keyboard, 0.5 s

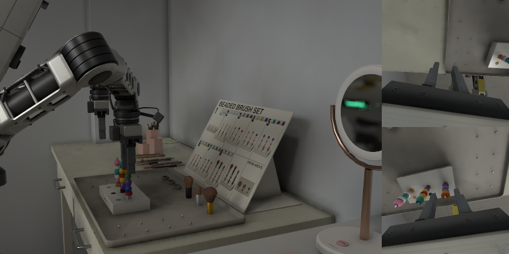R -168 275 1052, 0 100 0, 42 0 -91, 40. L -301 240 1355, 0 100 0, 24 0 -97, 30. Base. Camera 1147, 0 16 99, 100 0 0

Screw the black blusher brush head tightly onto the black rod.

R> d41 r13 w24 q44
